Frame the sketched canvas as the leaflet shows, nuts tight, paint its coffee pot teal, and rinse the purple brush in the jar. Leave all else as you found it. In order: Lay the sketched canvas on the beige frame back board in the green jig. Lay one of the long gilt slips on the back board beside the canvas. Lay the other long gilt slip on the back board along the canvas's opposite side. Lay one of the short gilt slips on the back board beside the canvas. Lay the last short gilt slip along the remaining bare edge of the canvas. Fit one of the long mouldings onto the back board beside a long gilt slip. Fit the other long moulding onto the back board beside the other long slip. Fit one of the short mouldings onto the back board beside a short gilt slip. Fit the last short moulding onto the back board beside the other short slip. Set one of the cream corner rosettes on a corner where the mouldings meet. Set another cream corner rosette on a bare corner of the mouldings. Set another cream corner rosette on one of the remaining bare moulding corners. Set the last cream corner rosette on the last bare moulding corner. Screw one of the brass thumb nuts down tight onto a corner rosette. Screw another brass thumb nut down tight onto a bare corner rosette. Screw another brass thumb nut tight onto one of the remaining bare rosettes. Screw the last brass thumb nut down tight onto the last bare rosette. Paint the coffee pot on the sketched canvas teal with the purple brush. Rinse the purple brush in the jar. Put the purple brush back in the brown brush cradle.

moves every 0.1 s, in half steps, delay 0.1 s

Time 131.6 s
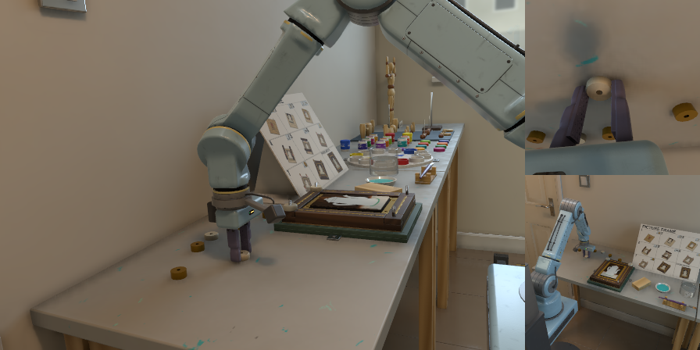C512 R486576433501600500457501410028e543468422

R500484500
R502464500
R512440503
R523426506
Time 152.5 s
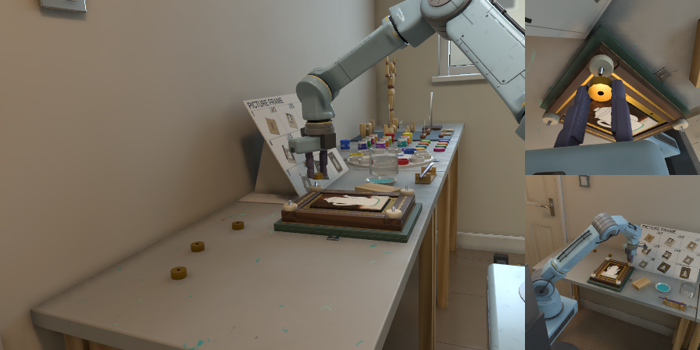C512 R533558510500600500588500548025e593472466

R497512505
R498510501
R500508500
R500506500
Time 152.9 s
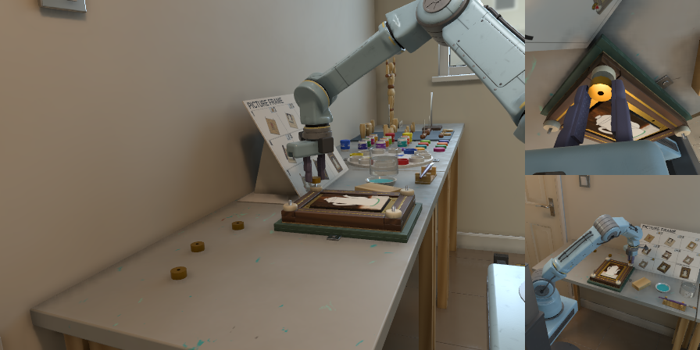C512 R532561511500600500588500548025e591475467

R500506500
hold
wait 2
R500502500
R500504500
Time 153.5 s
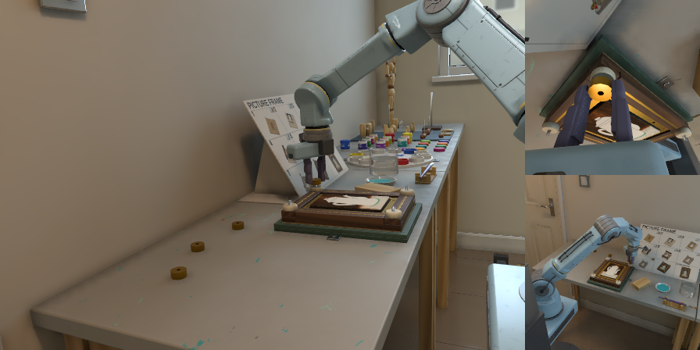C512 R532562511500600500588500548025e591475468

R500506500
R500506500500504500500
R500504498500528500500
R501504496500556500500
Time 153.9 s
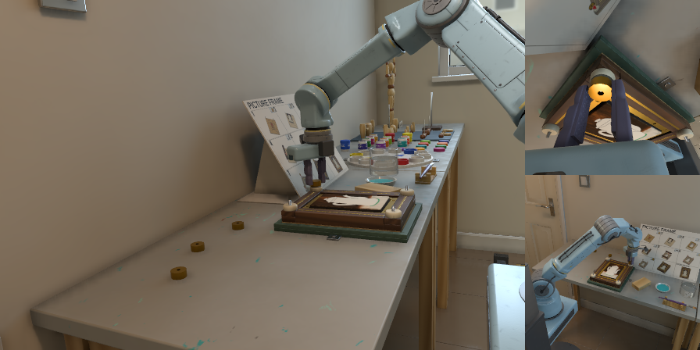C512 R533563511500600500589500545025e591475468

R502504492500580500500
R501504490500596500500e487488484
R499504489500604500500
R497504489498608500500
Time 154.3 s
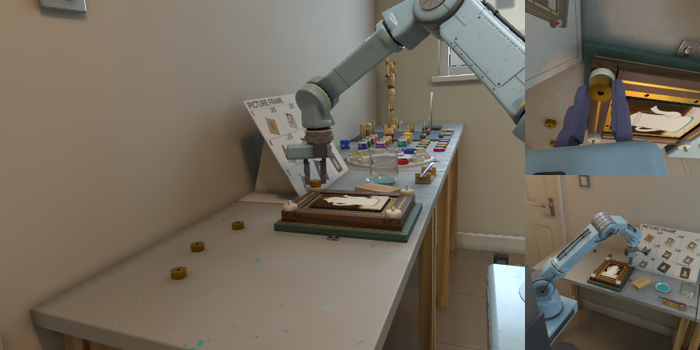C512 R533563509500600500599500484025e589473465

R494504490498608500500
R494506492498608500500
R491506494498612500500
R489506495498610500500
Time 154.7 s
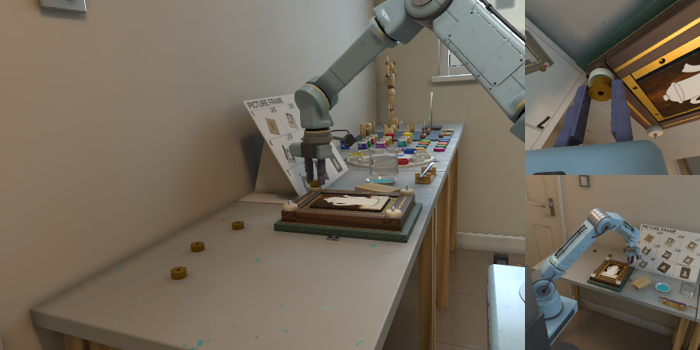C512 R532563507500600500557500418025e584470460

R488506497498614500500
R488506499498614500500
R487506501498616500500
R489506503496612499500
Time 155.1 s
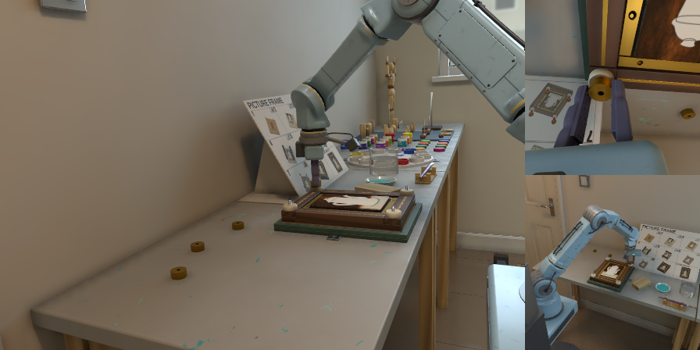C512 R529563506499600500476500403025e576468455

R490506506496612499500
R492508508498618500500e469508490
R493508511498620501500
R495508511498618501500
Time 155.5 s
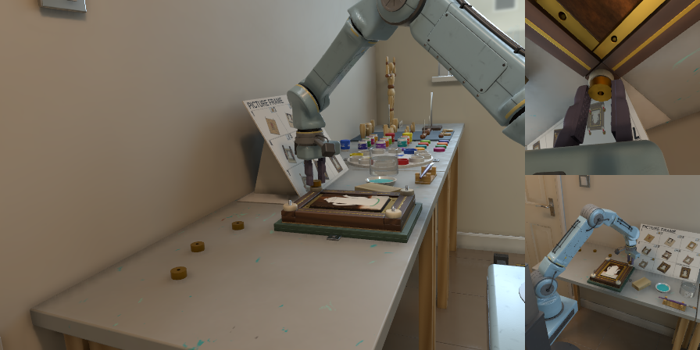C512 R527563508500600501411500455025e569469452

R499508512498620501500
R501508513498622501500
R503508511498622501500
R506508510498620501500
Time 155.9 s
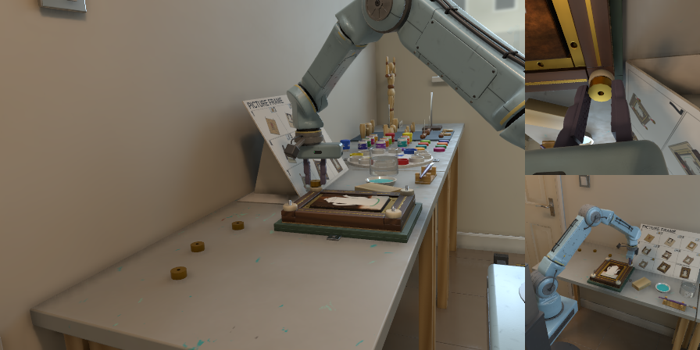C512 R527562511500600501409499541025e562470448

R508510508498618501500
R507510506498600500500
R505510503498574500510
R504510501500544500506
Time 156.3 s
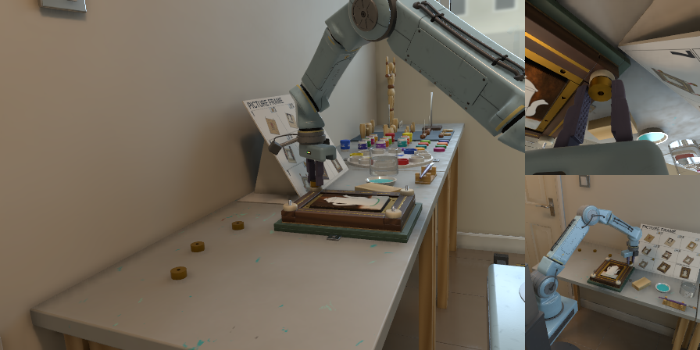C512 R529562512500600501463500593025e555473445

hold
R500502498500504500500
R500500498500498500500
R496500499500476500500
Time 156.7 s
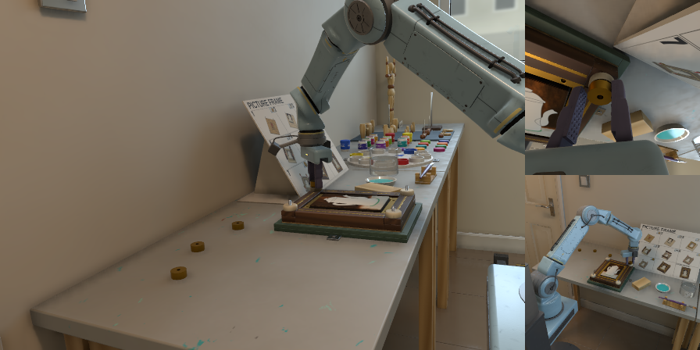C512 R529564513500600501476499597031e553474444

R494500500500450500500
R490500498500422500500
R489498493500400500500
R490498489500390500500
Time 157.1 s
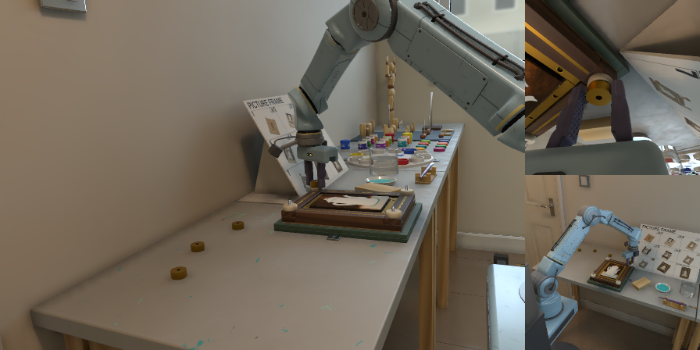C512 R527564512500600501436499577031e556473446

R493498488500386500500
R497498487500388500500
R500500485500388500500
R504500484500386500500
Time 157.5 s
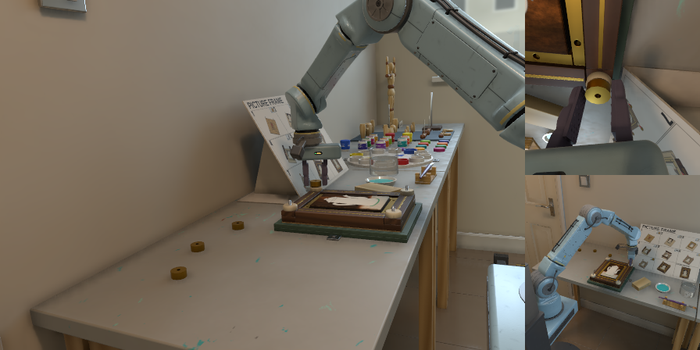C512 R526563509500600500400500501031e562471449

R505498487500388500500
R509498488501388502500e541490519
R511500490501388502500e543492519
R514498493500388500500e539496518
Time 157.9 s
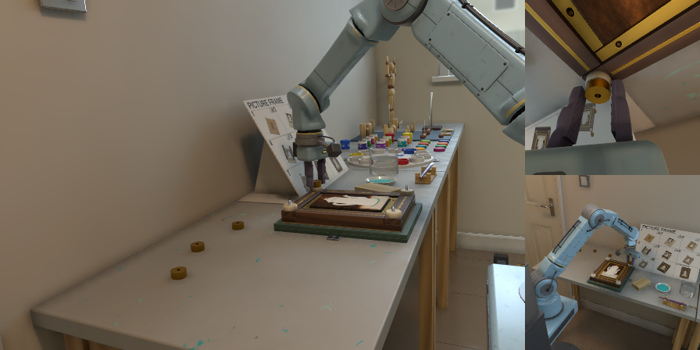C512 R527563507499600500434499425031e570469453

R514500495500388498500
R515500500502392500500
R514500501500394500500
R514498503500392500500
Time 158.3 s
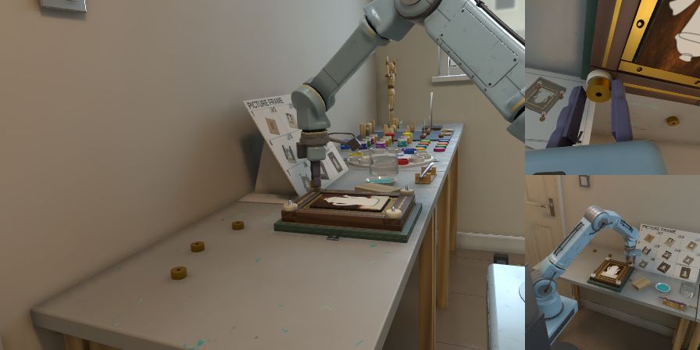C512 R530563506500600500512500401031e578468456

R511498507500394502500
R510498509500394500500
R509500513502392500500
R505500512500396500500
